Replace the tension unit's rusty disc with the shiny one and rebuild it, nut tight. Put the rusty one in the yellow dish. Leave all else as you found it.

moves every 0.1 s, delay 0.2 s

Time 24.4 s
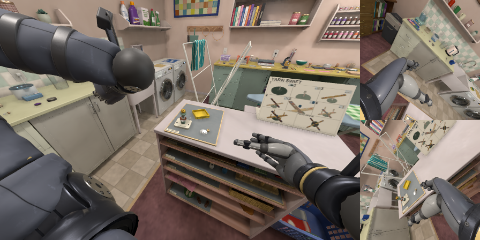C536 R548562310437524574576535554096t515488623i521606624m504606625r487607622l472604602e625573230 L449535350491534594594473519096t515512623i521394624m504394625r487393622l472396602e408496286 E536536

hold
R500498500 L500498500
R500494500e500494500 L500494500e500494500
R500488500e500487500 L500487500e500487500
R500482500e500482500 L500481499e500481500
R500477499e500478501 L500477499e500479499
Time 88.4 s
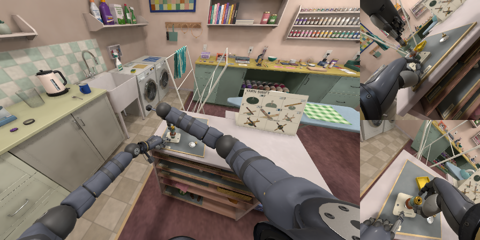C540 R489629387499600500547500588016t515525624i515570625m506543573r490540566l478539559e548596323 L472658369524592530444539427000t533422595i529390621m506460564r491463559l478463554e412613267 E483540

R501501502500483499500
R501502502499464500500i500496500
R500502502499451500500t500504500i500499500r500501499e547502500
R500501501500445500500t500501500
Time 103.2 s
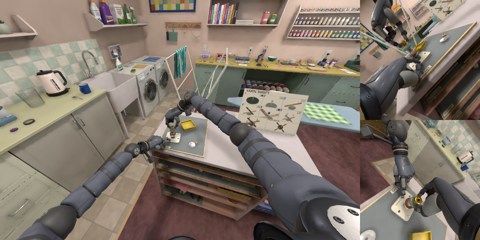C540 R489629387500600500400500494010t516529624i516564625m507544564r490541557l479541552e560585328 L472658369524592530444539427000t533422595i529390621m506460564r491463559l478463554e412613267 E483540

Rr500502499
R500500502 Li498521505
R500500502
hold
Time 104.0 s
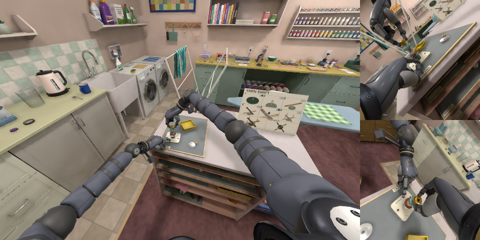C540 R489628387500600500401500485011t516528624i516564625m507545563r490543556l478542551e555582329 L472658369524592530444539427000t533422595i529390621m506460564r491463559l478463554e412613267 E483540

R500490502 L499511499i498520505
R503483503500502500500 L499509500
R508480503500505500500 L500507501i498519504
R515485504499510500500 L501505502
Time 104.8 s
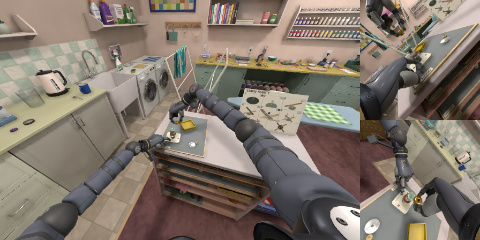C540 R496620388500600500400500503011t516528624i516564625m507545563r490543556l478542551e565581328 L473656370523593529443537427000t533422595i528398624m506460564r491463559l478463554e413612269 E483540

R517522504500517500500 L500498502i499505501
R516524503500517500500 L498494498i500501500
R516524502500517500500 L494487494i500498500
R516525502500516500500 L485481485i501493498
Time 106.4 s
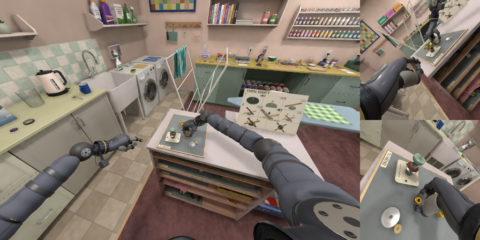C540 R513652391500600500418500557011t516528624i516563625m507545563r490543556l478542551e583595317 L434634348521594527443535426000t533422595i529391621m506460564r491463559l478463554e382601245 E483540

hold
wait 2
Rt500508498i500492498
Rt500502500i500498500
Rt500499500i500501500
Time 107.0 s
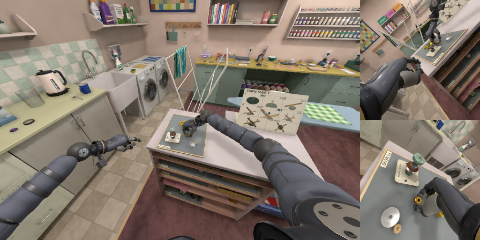C540 R513652391500600500418500557011t516528624i516563625m507545563r490543556l478542551e583595317 L434634348521594527442534426000t533422595i529391621m506460564r491463559l478463554e381600244 E483540

Rt500497500i501502500
Rt500496500i500503500
Rt500495500i500506500m500500501r500499501l500500501
Ri500507500m500499505r500498503l500498504
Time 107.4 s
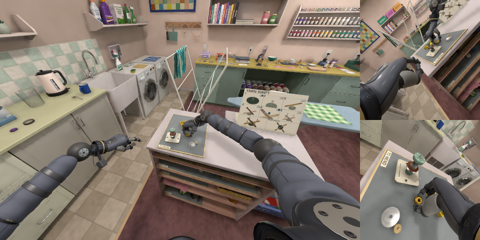C540 R513652391500600500418500557014t516526624i516565626m507545563r490543556l478542551e583595317 L434634348521594527442534426000t533422595i529391621m506460564r491463559l478463554e381600244 E483540

Ri500506500m500498507l500499503
Rm500498507r500498506l501498505
Ri499501500m499500506r500500504
R500497500t499494500i499505500m499501504r500500503l500500503
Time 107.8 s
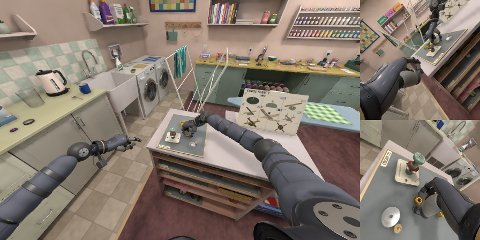C540 R513652391500600500418500557021t515522624i516572626m507543567r490541558l478540554e583595317 L434634348521594527442534426000t533422595i529391621m506460564r491463559l478463554e381600244 E483540

R500489500r500500502l500500502
R499479499501499500500t500495500m500500502r500500502l500500502
R494472498505496498500m500500501r500500502
R489470497508492497500r500500502
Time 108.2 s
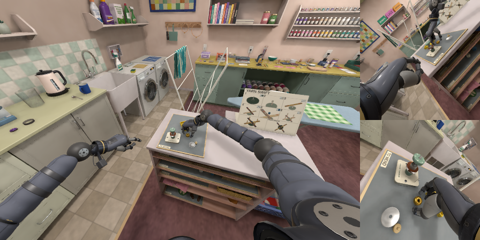C540 R513650391500600500418500557027t515518624i515576626m506543573r490541563l478540557e583594317 L434634348521594527442534426000t533422595i529391621m506460564r491463559l478463554e381600244 E483540

R486473495510489497500l501500501
R486477495510489496500
R486479495511489496500
R485480495511488496500
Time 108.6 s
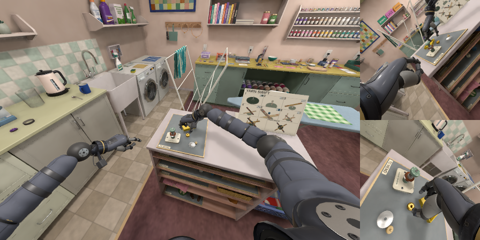C540 R509638390502599510412497547030t515516624i515578626m506543574r490541565l478539559e585591318 L434634348521594527442534426000t533422595i529391621m506460564r491463559l478463554e381600244 E483540

R485481495511488497500
R484482495510488497500
R483485495510489496500
R480488494511489496500
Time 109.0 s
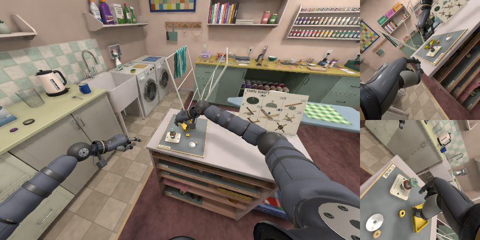C540 R503629388505596527405496531030t515516624i515578626m506543574r490541565l479539559e585589319 L434634348521594527442534426000t533422595i529391621m506460564r491463559l478463554e381600244 E483540

R476494493511488497500
R476499493510489497500
R481504495507492497500
R488506497505495499500
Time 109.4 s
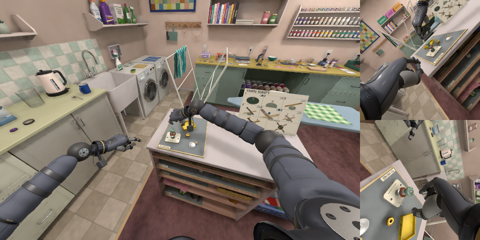C540 R495624386504590543401498514030t515516624i515578626m506543574r490541565l479539559e582588321 L434634348521594527442534426000t533422595i529391621m506460564r491463559l478463554e381600244 E483540

R494505498
hold
R500500500500500500500
hold
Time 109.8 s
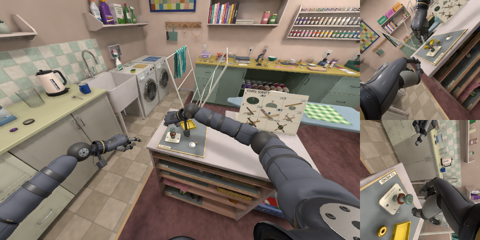C540 R489626385502586550400499505030t515516624i515578626m506543574r490541565l479539559e579589321 L434634348521594527442534426000t533422595i529391621m506460564r491463559l478463554e381600244 E483540

R500502500
R501507500
R502513500
R501515500
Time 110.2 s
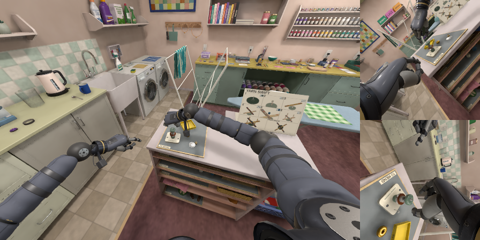C540 R488626385502586550400500505030t515516624i515578626m506543574r490541565l479539559e579589321 L434634348521594527442534426000t533422595i529391621m506460564r491463559l478463554e381600244 E483540

R500514500
R500510500e500500500
R500506500
hold
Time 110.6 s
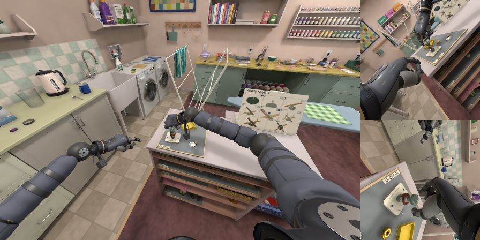C540 R489632385502586550400499505030t515516624i515578626m506543574r490541565l479539559e579592320 L434634348521594527442534426000t533422595i529391621m506460564r491463559l478463554e381600244 E483540

hold
Rt500502500i500498500
Rt500510500i500489500
Rt500512500i500487500
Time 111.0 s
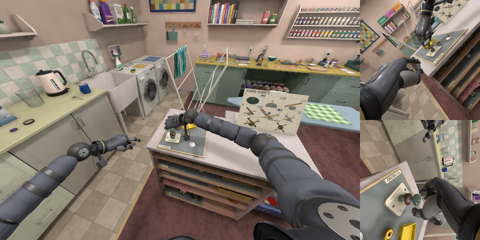C540 R489634385502586550400499505030t515516624i515578626m506543574r490541565l479539559e579591320 L434634348521594527442534426000t533422595i529391621m506460564r491463559l478463554e381600244 E483540

Rt500511500i501488500
Rt500499500i500497499
Rt500503499i501493498m500500499r500500499l500500499
Rt501505498i501492497m500500497r500500497l500500497
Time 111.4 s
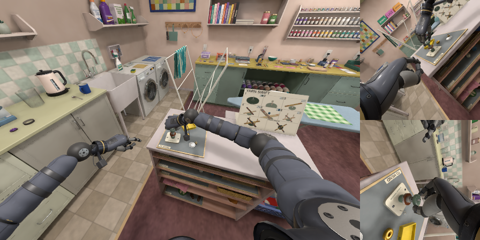C540 R489633385502586550400499505018t515523625i515570627m506543574r490541565l479539559e579591320 L434634348521594527442534426000t533422595i529391621m506460564r491463559l478463554e381600244 E483540

Rt501508498i501491498
Rm500500497r500500497
Rm500500497r500500497l500500498
Rm500500497l500501498
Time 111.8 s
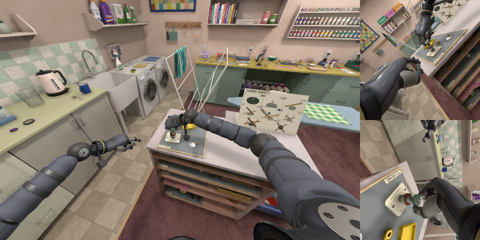C540 R489634385502586550400500505018t515523624i515568625m506543571r490541563l479540557e579591320 L434634348521594527442534426000t533422595i529391621m506460564r491463559l478463554e381600244 E483540

Rt500506499m500500497r500500497l501501498
hold
R501499499m500500497r500501498l500501498
R501498498
R501499498
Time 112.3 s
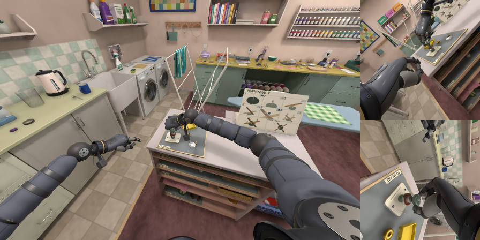C540 R489634385502586550400499505018t515523624i515569625m506544567r490541559l479540554e579591320 L434634348521594527442534426000t533422595i529391621m506460564r491463559l478463554e381600244 E483540

hold
hold
R501492499
R501484499
R501479499
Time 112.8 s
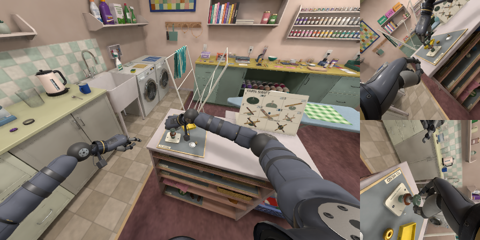C540 R489633385502586550400499505018t514523624i515569626m506543565r490541558l478541553e579591320 L434634348521594527442534426000t533422595i529391621m506460564r491463559l478463554e381600244 E483540

R502478499
R511477500500503500500
R523480501500506500500
R536496502500508500500
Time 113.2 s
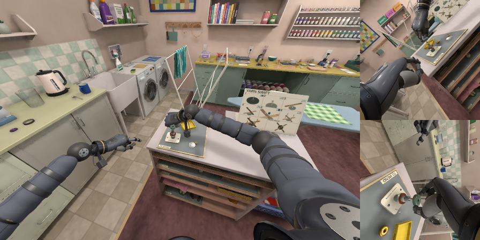C540 R489626385502586550400499505018t515523624i515568625m506543565r490541558l478541553e580588321 L434634348521594527442534426000t533422595i529391621m506460564r491463559l478463554e381600244 E483540

R544514502500509500500
R547527502500509500500
R545531503500508500500
R543533502500508500500
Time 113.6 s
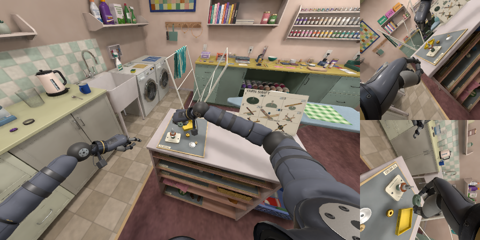C540 R503624385508586550401500516018t515523624i515568625m506543565r490541558l478541553e590587317 L434634348521594527442534426000t533422595i529391621m506460564r491463559l478463554e381600244 E483540

R541533502500508499500t502506499m500501500
R533537501500506499500
R523540501500504500500
R511534500
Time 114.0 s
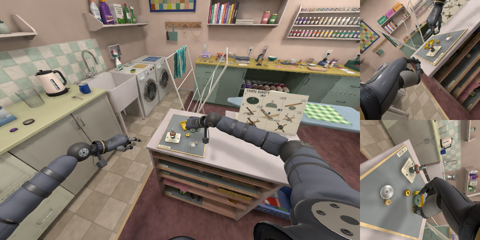C540 R523638386514586548404500528018t515523624i515568625m506544565r490541558l478541553e601589309 L434634348521594527442534426000t533422595i529391621m506460564r491463559l478463554e381600244 E483540

R503522500500501500500
R499510500
R499503500
hold
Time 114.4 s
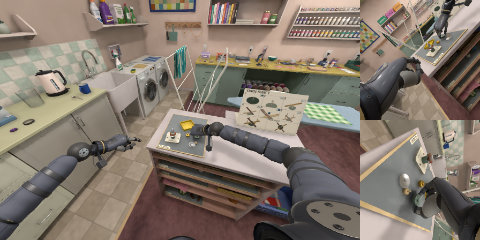C540 R529651387516586548405500532019t516522624i515568625m506544565r490541558l478541553e602593305 L434634348521594527442534426000t533422595i529391621m506460564r491463559l478463554e381600244 E483540

hold
Rt500505499i501495499
Rt500502500i500498500
Rt500499500i500501500
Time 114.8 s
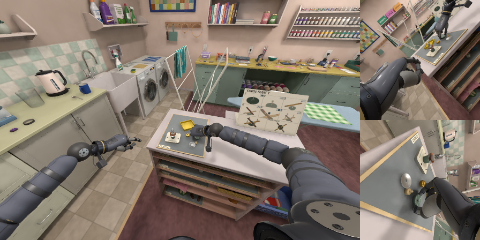C540 R529652387516586548405500532019t516522624i515568625m506544565r490541558l478541553e602594305 L434634348521594527442534426000t533422595i529391621m506460564r491463559l478463554e381600244 E483540

Rt500498500i500502500
Rt500496500i500503500
Rt500496500i500504500
Rt500495500i500507500m500499504r500499503l500498502
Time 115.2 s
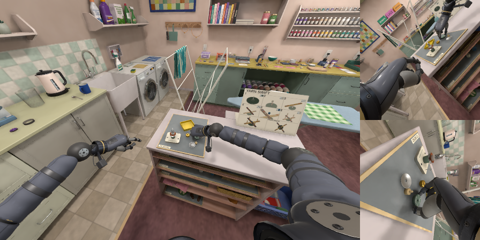C540 R529652387516586548405500532022t516521624i515570626m506544565r490541558l478541553e602594305 L434634348521594527442534426000t533422595i529391621m506460564r491463559l478463554e381600244 E483540

Rm500500506r500499504l500498503
Rt499499500m500499507l500499502
Rm500500505l500500502
R500498500r500500502
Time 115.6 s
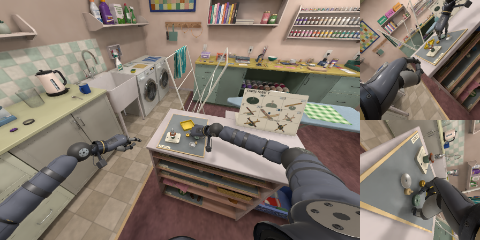C540 R529652387516586548405500532029t516516624i515577626m506544570r490540561l478539555e602594305 L434634348521594527442534426000t533422595i529391621m506460564r491463559l478463554e381600244 E483540

R500490500l500500502
R498479500m500500501r500500502
R487470499500497500500r500500502l501500502
R475465498499495500500t500504500i500495500r500500502l501499502
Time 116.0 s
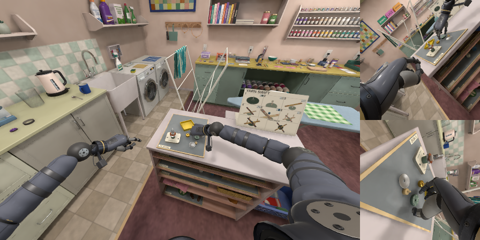C540 R529649387516586548405500532029t515516624i515577626m506544573r490540563l478540557e602593305 L434634348521594527442534426000t533422595i529391621m506460564r491463559l478463554e381600244 E483540

R465466498499493500500t500505500i500494500e485490518
R460469498499492500500i500494500l500500501
R458470498499492500500t500504500i500496500
R458472498499492500500t500501500i500497500
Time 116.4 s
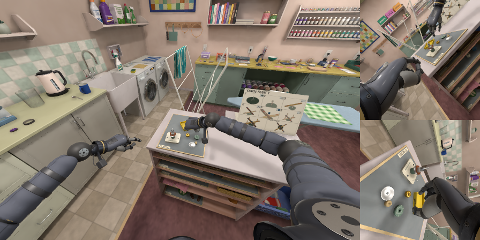C540 R517635386512587548403500524023t515520624i515573626m506543574r490540566l479539559e599589310 L434634348521594527442534426000t533422595i529391621m506460564r491463559l478463554e381600244 E483540

R456478498499491501500t500506499i500493498m500500498r500500498l500500499
R455486497499491501500t500501500i500498500m500500501r500500501l501500500
R464497498499493500500t500501500i500501500m500500501
R476504499500495500500l500500501
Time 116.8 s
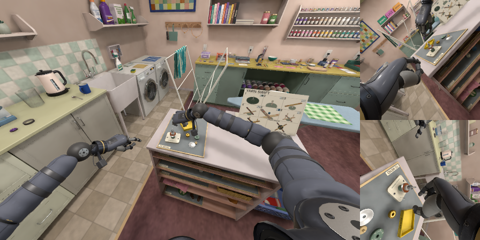C540 R498625385505588548401500511017t515524624i515567625m506543573r490540565l478539559e588587318 L434634348521594527442534426000t533422595i529391621m506460564r491463559l478463554e381600244 E483540

R488505500
hold
hold
hold
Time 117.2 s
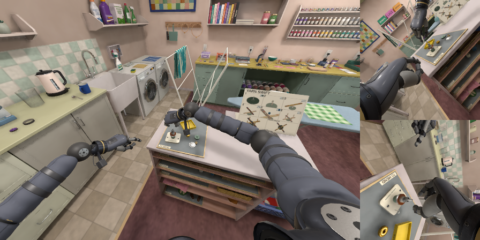C540 R489626385502588548400500505018t515524624i515570625m506543575r490540566l479539560e579588322 L434634348521594527442534426000t533422595i529391621m506460564r491463559l478463554e381600244 E483540

R501508500
R502518501
R502524501
R501524500
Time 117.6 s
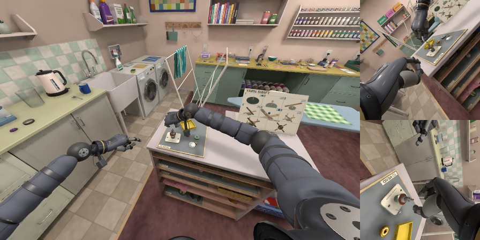C540 R489628385502588548400500505018t515524624i515570625m506543575r490540566l478539560e579589321 L434634348521594527442534426000t533422595i529391621m506460564r491463559l478463554e381600244 E483540

R500518499
R499510499
R499503500
hold
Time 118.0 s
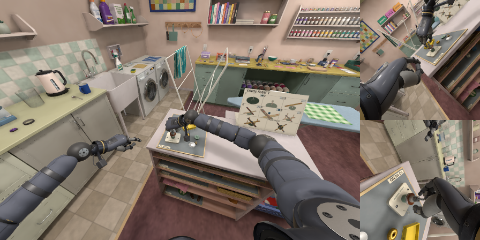C540 R489637385502588548400500506018t515524624i515570625m506543575r490540566l478539560e579593320 L434634348521594527442534426000t533422595i529391621m506460564r491463559l478463554e381600244 E483540

hold
Rt500505500i500495500
hold
Ri500495500
Rt500504500i500495500
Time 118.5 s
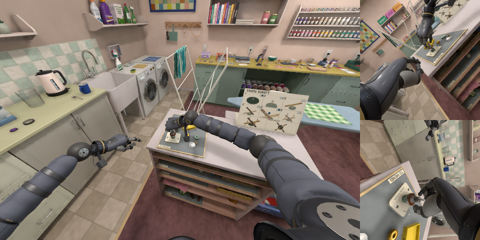C540 R489637385502588548400500505015t515526624i515568626m506543575r490540566l478539560e578593320 L434634348521594527442534426000t533422595i529391621m506460564r491463559l478463554e381600244 E483540

Rt500503500i500495500
Rt500503500i500495500
Rt500503500i501494500
Rt500499500i500498500
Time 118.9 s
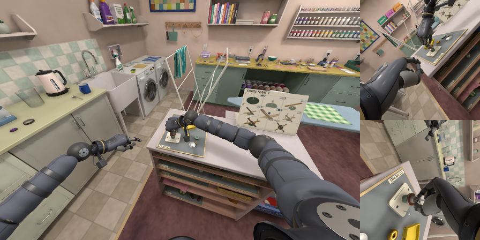C540 R489637385502588548400500505007t515530624i515562626m506543575r490540566l478539560e578593320 L434634348521594527442534426000t533422595i529391621m506460564r491463559l478463554e381600244 E483540

Rt500504499i501495498m500500499r500500499l500500499
Rt501507498i501494497m500500497r500500497l501500497
Rt501509498i501494498
Rm500500497r500500497
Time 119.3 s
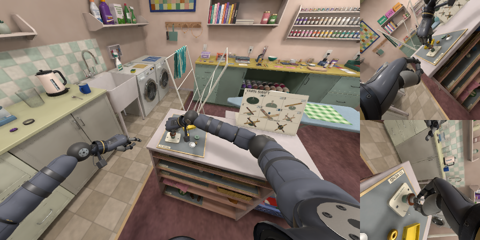C540 R489637385502588548400500505006t515530624i516559625m506543574r490540566l478539559e578593320 L434634348521594527442534426000t533422595i529391621m506460564r491463559l478463554e381600244 E483540

Rm500500497r500500497l500500498
Rt500506498i501493498m500500497l500500498
Rm500500497r500500497l500500498
R500496500
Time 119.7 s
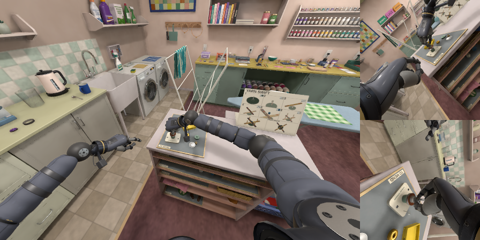C540 R489637385502588548400500505005t516532624i516560626m506544570r491540562l479539556e578593320 L434634348521594527442534426000t533422595i529391621m506460564r491463559l478463554e381600244 E483540

R500489500t500506499m500500497r499501498l500501498
R500482500
R500479499
R500479499m500501499r500501499l500501499
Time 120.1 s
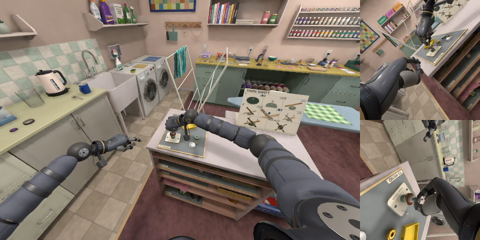C540 R489634385502588548400500506005t515532624i516560625m507544567r490541560l479540554e579592320 L434634348521594527442534426000t533422595i529391621m506460564r491463559l478463554e381600244 E483540

R500479500
R503478496
R509477488
R516489479e522493494
